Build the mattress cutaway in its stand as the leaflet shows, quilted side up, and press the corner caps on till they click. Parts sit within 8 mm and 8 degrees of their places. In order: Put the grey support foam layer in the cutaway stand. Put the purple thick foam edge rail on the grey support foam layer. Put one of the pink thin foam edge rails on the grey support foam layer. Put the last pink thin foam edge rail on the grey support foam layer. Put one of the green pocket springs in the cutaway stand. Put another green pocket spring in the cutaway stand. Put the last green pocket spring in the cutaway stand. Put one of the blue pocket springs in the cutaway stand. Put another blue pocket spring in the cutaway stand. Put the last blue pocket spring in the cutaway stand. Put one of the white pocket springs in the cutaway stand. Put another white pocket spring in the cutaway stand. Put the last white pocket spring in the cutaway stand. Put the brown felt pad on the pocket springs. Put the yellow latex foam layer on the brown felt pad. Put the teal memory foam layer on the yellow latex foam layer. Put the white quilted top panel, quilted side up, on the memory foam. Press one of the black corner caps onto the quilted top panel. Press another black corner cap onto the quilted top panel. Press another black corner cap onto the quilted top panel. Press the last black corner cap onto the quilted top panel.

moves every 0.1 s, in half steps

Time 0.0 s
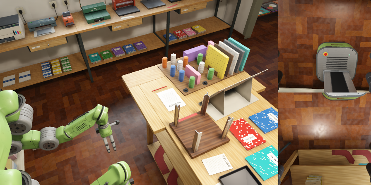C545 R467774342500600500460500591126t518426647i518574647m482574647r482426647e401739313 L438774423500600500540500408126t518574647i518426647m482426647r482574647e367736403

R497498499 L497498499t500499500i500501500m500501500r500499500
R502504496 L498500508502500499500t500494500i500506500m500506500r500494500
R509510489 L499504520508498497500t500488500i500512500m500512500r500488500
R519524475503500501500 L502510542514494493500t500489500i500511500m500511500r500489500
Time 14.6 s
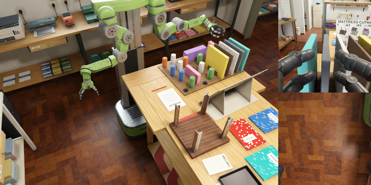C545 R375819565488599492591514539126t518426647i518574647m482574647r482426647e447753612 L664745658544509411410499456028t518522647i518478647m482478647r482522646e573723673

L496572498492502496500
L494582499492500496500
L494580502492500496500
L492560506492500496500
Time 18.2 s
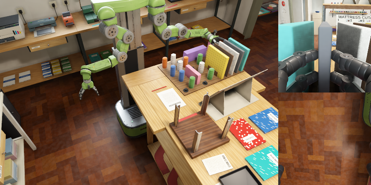C545 R376819565488599492591514539126t518426647i518574647m482574647r482426647e447754612 L669764645544500410410499456013t518514646i518485646m482485646r482515646e578735669

hold
Lt500494498m500508497
Li500508497
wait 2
Re500488500 L498484501
Re500486500 L498468501502502499500e493500497
Re500488500 L497444499e484514491
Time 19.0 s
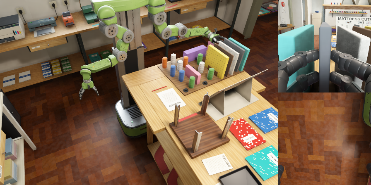C545 R376819565488599492591514539126t518426647i518574647m482574647r482426647e447752612 L670760645543501410410500457012t518514646i518486646m482486646r482514645e578734669

L495426496501500497500e478514489
Re501502502 L495400493502500492500e479494487
L494394487505500487500
L489396469510500479500
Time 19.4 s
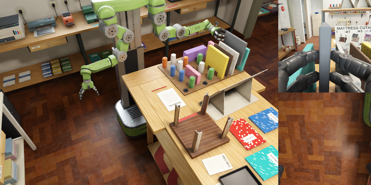C545 R375819565488599492591514539126t518426647i518574647m482574647r482426647e447752612 L669741643544501410410507457012t518514646i518486646m482486646r482514645e573735667

L482400449512500472500
L477410431513502467500
L476420422513502467500
L473432414513502467500
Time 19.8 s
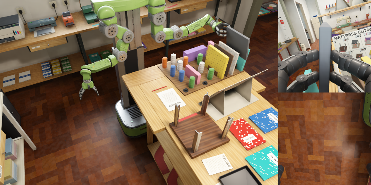C545 R375819565488599492591514539126t518426647i518574647m482574647r482426647e447752612 L665723629544501410414531459012t518514646i518486646m482486646r482514645e567735660

L470440409513502467500
L466446404515502468500
L462452402514502471500
L456460404512504472500
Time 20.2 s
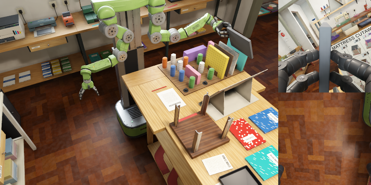C545 R376819565488599492591514539126t518426647i518574647m482574647r482426647e447752612 L658713609543502410423553464012t518514646i518486646m482486646r482514645e561737651

L453466403514504474500
L451474403513504477500
L446478404513504479500
L443484403511506480500
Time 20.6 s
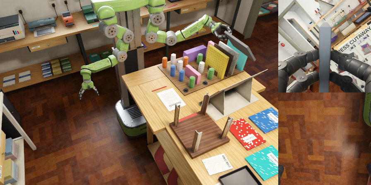C545 R375819565488599492591514539126t518426647i518574647m482574647r482426647e447752612 L650708591541503409431567471012t518514646i518486646m482486646r482514645e554739644

L442486404512506482500
L440490405510506483500
L438492406510506483500
L438494406511506485500
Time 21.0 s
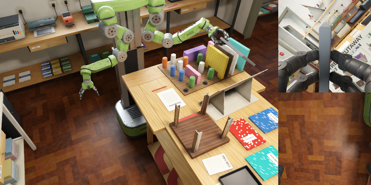C545 R375819565488599492591514539126t518426647i518574647m482574647r482426647e447752612 L636706569538506408440578481012t518514646i518486646m482486646r482514645e548741639

L437494408511506485500
L435498409510506486500
L435500409510506486500
L433502410510506486500
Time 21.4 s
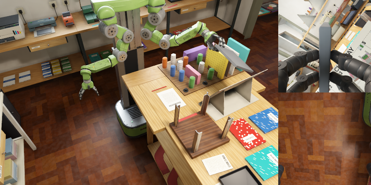C545 R375819565488599492591514539126t518426647i518574647m482574647r482426647e447752612 L625706552536510407447584488012t518514646i518486646m482486646r482514645e543742635

L432502411510504486500
L433506413511504488500
L431508414508504487500
L429508413508504487500
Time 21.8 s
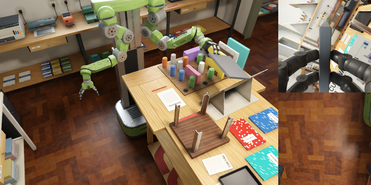C545 R375819565488599492591514539126t518426647i518574647m482574647r482426647e447752612 L610708531535513407456590496012t518514646i518486646m482486646r482514645e540742631

L429510413508504487500
L428510416510504486500
L428512416508504487500
L428512416508504487500
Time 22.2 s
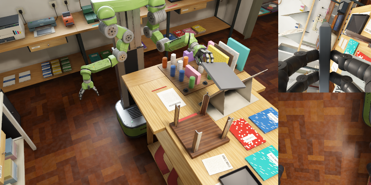C545 R375819565488599492591514539126t518426647i518574647m482574647r482426647e447752612 L595710512534516407464593503012t518514646i518486646m482486646r482514645e538742625

L426512417508502487500
L426514417508502487500
L427516419508502487500
L427516419508502487500
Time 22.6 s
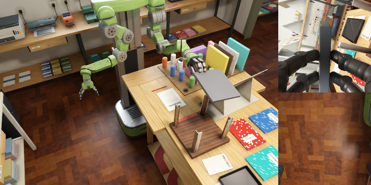C545 R375819565488599492591514539126t518426647i518574647m482574647r482426647e447752612 L580714495534519408473596510012t518514646i518486646m482486646r482514645e536740616

L426520420510502486500
L426522420510500486500
L427524422509500484500
L433526427509500484500
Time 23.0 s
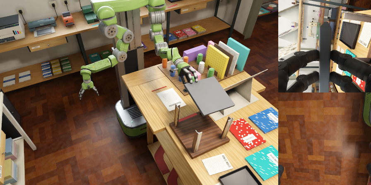C545 R375819565488599492591514539126t518426647i518574647m482574647r482426647e447752612 L565719477536521409484597516012t518514646i518486646m482486646r482514645e532738605

L442528436507500485500
L461526457507498488500
L481524479506498491500
L494514495
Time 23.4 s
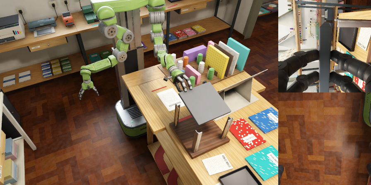C545 R375819565488599492591514539126t518426647i518574647m482574647r482426647e447752612 L558724469539523411491597521012t518514646i518486646m482486646r482514645e528737597

hold
L502498503
hold
hold
hold
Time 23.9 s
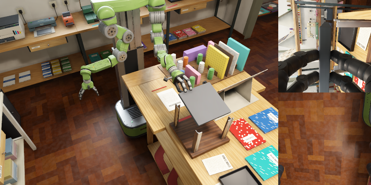C545 R375819565488599492591514539126t518426647i518574647m482574647r482426647e447752612 L558724469539523411491597521012t518514646i518486646m482486646r482514645e528737597

L503498505
hold
L503498505
hold
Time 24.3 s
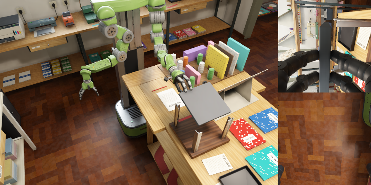C545 R375819565488599492591514539126t518426647i518574647m482574647r482426647e447752612 L559724469539523411491597521012t518514646i518486646m482486646r482514645e528737597

hold
hold
L501512502
L501526502499500498500
L503542501
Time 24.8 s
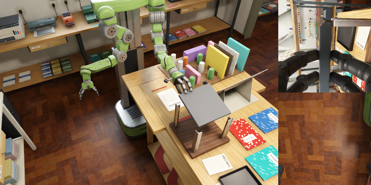C545 R375819565488599492591514539126t518426647i518574647m482574647r482426647e447752612 L559728469539523411492597521012t518514646i518486646m482486646r482514645e528738598

L502550499
L503554498
L503550498
L504546495
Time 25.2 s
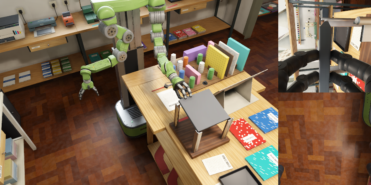C545 R375819565488599492591514539126t518426647i518574647m482574647r482426647e447752612 L559739468539522411492597521012t518514646i518486646m482486646r482514645e528742599

L504546495
L503544498
L501548502500502500500
L501552502504502502500
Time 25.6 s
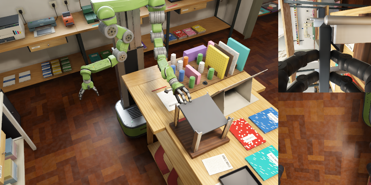C545 R375819565488599492591514539126t518426647i518574647m482574647r482426647e447752612 L560748467539523411492597521012t518514646i518486646m482486646r482514645e529745599

L502558499509500503500
L502564496516500506500
L502576496521500510500
L504572495521500510500
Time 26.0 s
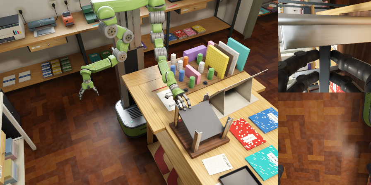C545 R375819565488599492591514539126t518426647i518574647m482574647r482426647e447752612 L560764466537535414487594533012t518514646i518486646m482486646r482514645e529745597

L502564496517500508500
L500546500515500507500
L501538504515500507500
L501536502521500510500
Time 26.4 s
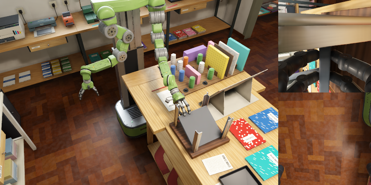C545 R375819565488599492591514539126t518426647i518574647m482574647r482426647e447752612 L560774466535546419482589543012t518514646i518486646m482486645r482514646e530743594

L501544502528500512500
L500550500531500513500t500493498m500506499
L501554502531500513500
L503548498525500512500
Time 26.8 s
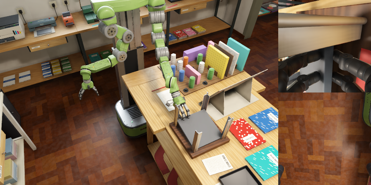C545 R375819565488599492591514539126t518426647i518574647m482574647r482426647e447752612 L560785466530565430475576559013t518516647i518487644m482487645r482517647e532737587

L504540495520500508500t500491496i500505499m500504499
L504534495516500506500
L504526495513500505500
L505514497e505478479
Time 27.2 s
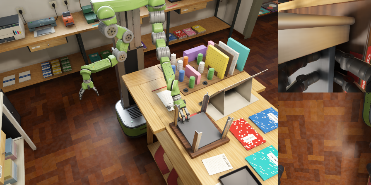C545 R375819565488599492591514539126t518426647i518574647m482574647r482426647e447752612 L560791466528572436472569566016t518518648i518486645m482486645r482518647e533733581

hold
hold
Li500506499r500488495
Lt500492497i500505500m500504500r500491497
L501500502504500502500t500497499i500502500m500502500r500497499
